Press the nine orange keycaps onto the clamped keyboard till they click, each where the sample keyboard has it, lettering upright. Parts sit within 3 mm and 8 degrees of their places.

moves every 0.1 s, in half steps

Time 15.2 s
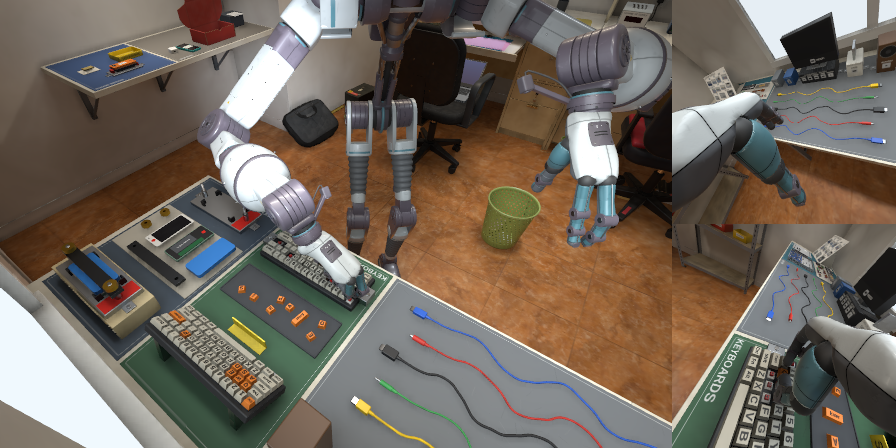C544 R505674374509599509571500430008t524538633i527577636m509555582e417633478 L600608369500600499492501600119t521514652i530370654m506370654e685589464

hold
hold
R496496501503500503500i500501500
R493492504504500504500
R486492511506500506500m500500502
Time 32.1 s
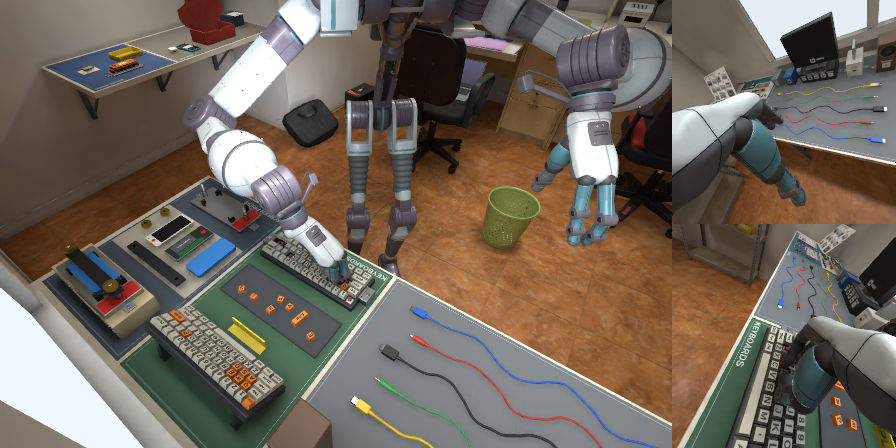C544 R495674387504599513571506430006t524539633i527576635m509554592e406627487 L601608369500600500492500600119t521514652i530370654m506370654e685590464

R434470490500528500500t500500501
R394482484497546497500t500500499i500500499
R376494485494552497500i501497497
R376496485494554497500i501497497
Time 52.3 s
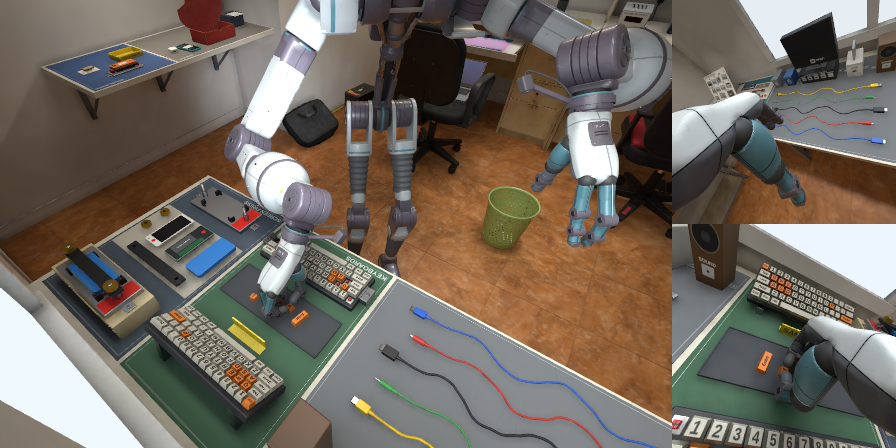C544 R472680364509599491429500430001t524543633i527573635m509554593e431649486 L600608368500600499492501600119t521514652i530370654m506370654e685589464

Rt500503500i500495500
Rt500499499i500499499
Rt501501498i501498498m500500497
Rt501502498m500499496
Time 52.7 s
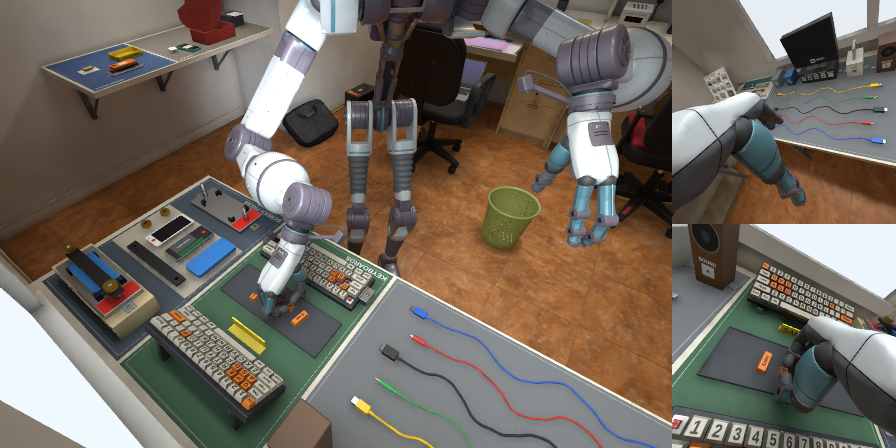C544 R472680364509599491429500430001t524542633i527572635m509555591e430649486 L600608368500600499492501600119t521514652i530370654m506370654e685589464

Rt501504499i501497499m500500496
Ri500497499m500500496
Rm500500496
Rm500500496
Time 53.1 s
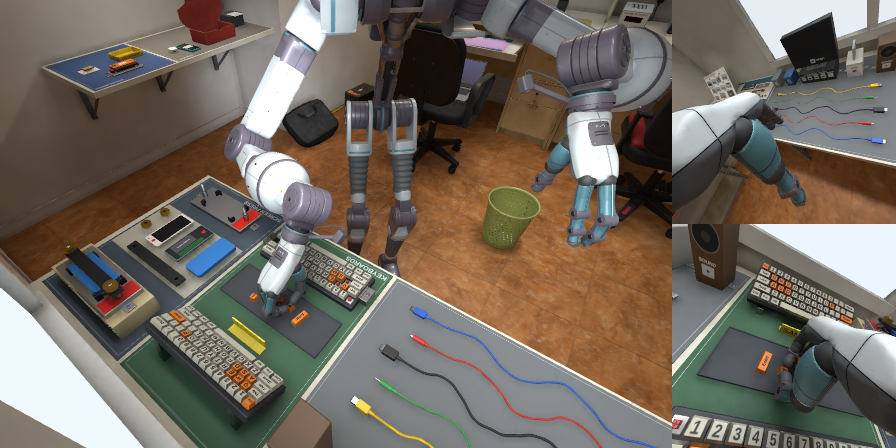C544 R472680364509599491429500430001t524542633i527573635m509554586e431649486 L600608369500600499492501600119t521514652i530370654m506370654e685589464

Rm500500496
R500496500m500500497
R501476501500496500500m500501497e489490494
R508454503500488500500e480482491
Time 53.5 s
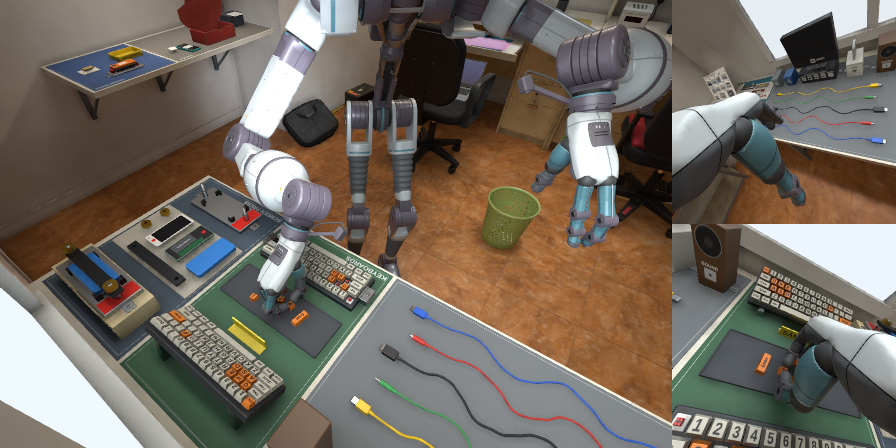C544 R472678364509599491430500429001t524542633i527573635m509555582e430648486 L600608368500600500492500600119t521514652i530370654m506370654e685590464

R528450511500460500500e462472501
R549460521500432500500e443462514
R558478524500418500500e438458517
R561492524501414499500e443456514
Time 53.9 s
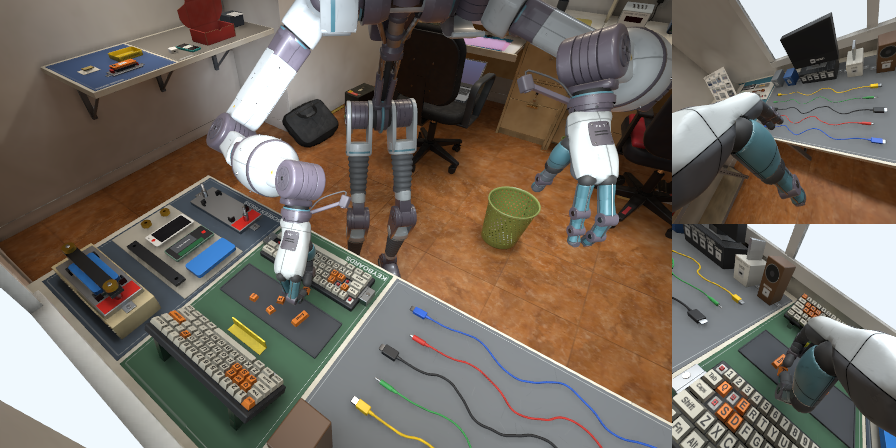C544 R483669369510599497474500404001t524542633i527573635m509555581e419641487 L600608369500600499492501600119t521514652i530370654m506370654e685589464

R562502526501414499500e452456505
R562500523500414497500
R564502524501414496500
R562500523501416496500
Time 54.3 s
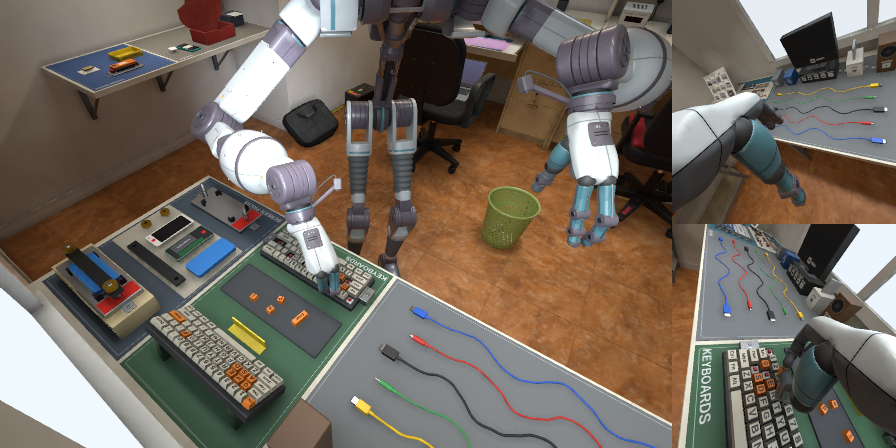C544 R497669375510599504537500407001t524542633i527573635m509555581e411632486 L600608369500600499492501600119t521514652i530370654m506370654e685589464

R556500520501422496500
R548502517503434497500
R535508513503454497500
R520514509500474497500
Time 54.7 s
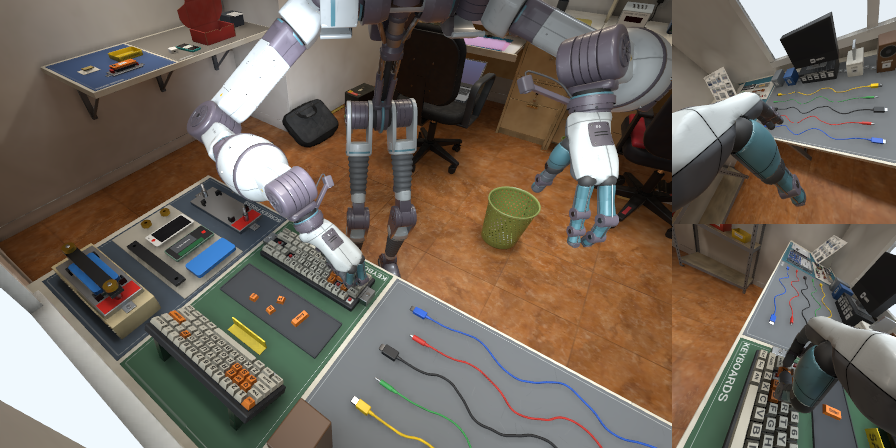C544 R506670378508599508572500430001t524542633i527573635m509555581e412628479 L600608368500600499492501600119t521514652i530370654m506370654e685589464

R507512504500488497500
R501504501501496499500
hold
hold
hold
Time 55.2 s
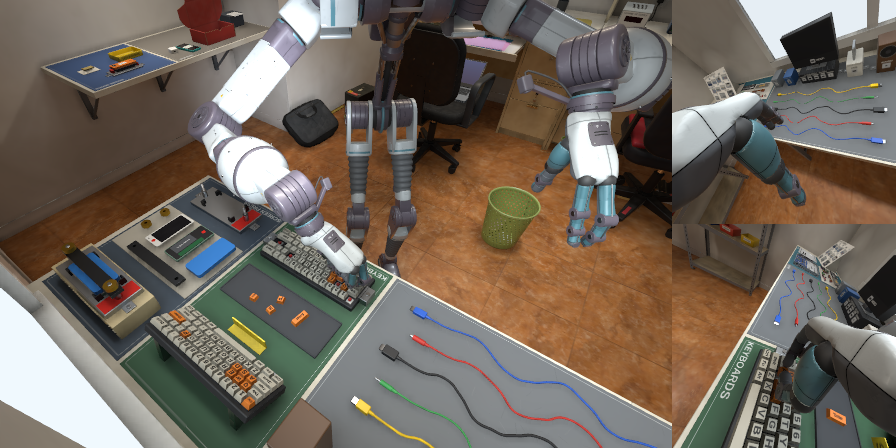C544 R507671379508599509574500433001t524542633i527573635m509555581e412628478 L600608368500600499492501600119t521514652i530370654m506370654e685589464

hold
R501506499
R501510499
R501512499500498500500
R499510499
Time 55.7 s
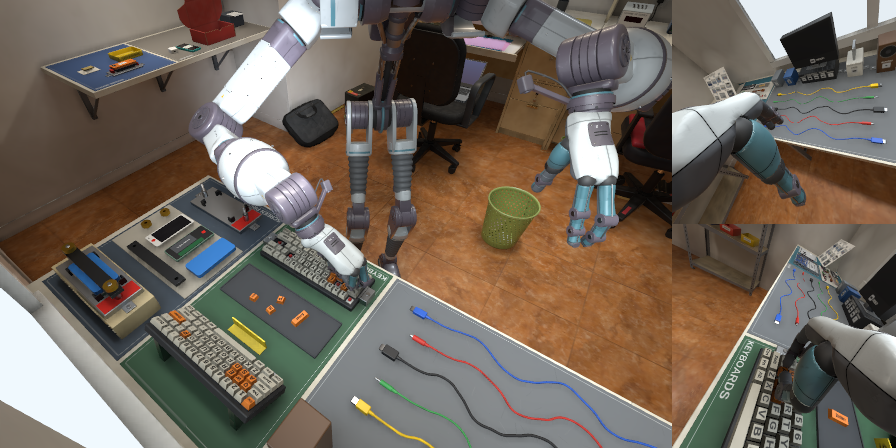C544 R507673378508599509574500433001t524542633i527573635m509555581e413629478 L600608369500600499492501600119t521514652i530370654m506370654e685589464

R500508500
R501506501t500503499i500497499
Rt500501500i500499500
Rt500499500i500501500
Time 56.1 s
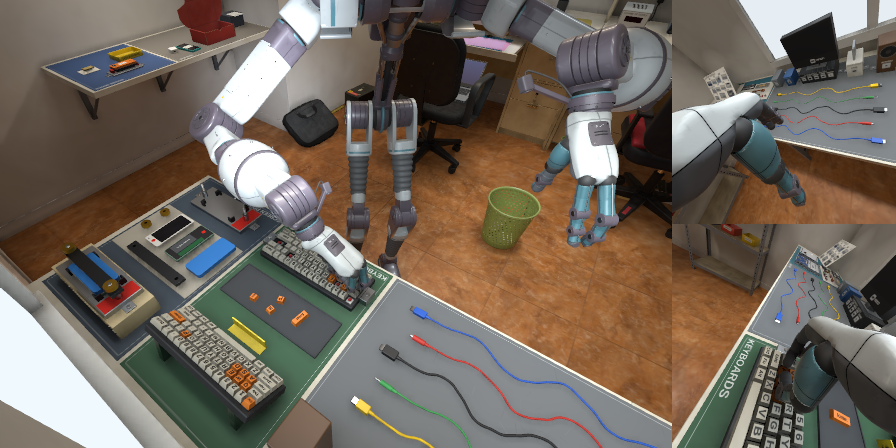C544 R507674378508599509575500433001t524542633i527573635m509555581e413629478 L600608369500600499492501600119t521514652i530370654m506370654e685589464

R500502500
Rt501498500i500502500
hold
Rt500496500i499504500
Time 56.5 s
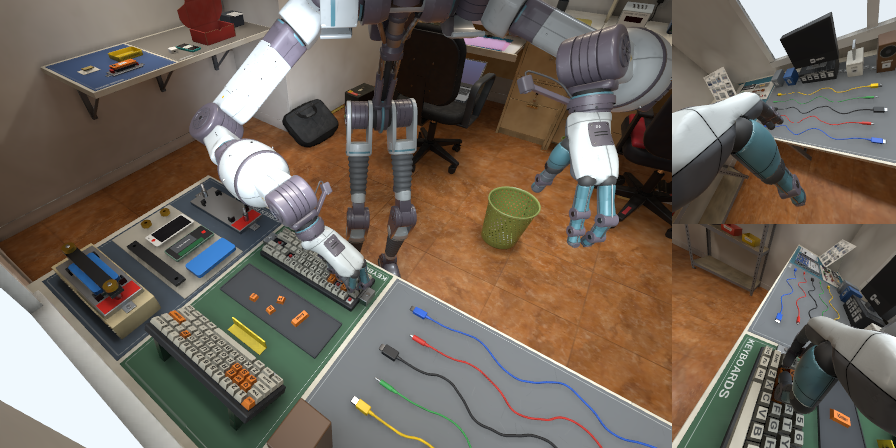C544 R507674378508599509575500433003t525541633i527574635m509555581e413629478 L600608369500600499492501600119t521514652i530370654m506370654e685589464

Rt500496500
Rt500496500i500503500
Rt500497501
Ri500501501
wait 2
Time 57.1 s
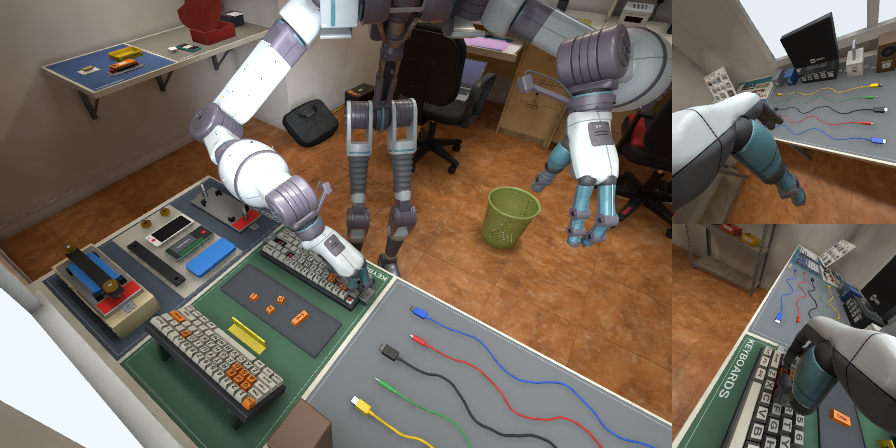C544 R507674378508599509575500433009t524537633i527577635m509555581e413629478 L600608369500600499492501600119t521514652i530370654m506370654e685589464

R497496503503500503500
R493492504504500504500i499500500
R484492510506500506500t500501501m500500502
R480496514507500507500t500502500m500499506
